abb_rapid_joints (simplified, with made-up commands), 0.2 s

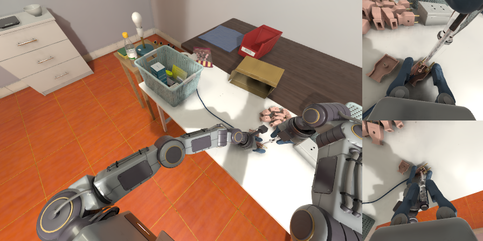R joints 113 -2 -4 24 -34 -84 -117, 567 -177 122, 8 -2 -100, -48 -88 -2, 13. L joints 89 -16 48 32 -5 -19 119, 568 -168 15, 42 -78 -47, -88 -48 0, 38. Torso joints 252. Base. Camera 216 37 558, 42 28 -87, 55 -83 0
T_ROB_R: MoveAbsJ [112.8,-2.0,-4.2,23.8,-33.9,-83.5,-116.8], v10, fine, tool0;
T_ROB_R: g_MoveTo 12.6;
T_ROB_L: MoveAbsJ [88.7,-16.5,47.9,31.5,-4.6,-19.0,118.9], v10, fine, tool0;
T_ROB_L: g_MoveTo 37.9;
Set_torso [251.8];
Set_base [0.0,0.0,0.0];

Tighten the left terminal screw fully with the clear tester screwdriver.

T_ROB_R: MoveAbsJ [108.1,-1.1,-2.1,15.4,-34.0,-87.1,-147.1], v200, fine, tool0;
T_ROB_R: g_MoveTo 0.0;
T_ROB_L: MoveAbsJ [88.6,-16.5,47.8,31.6,-4.6,-18.9,118.8], v10, fine, tool0;
T_ROB_L: g_MoveTo 30.4;
Set_base [0.0,-0.1,0.0];
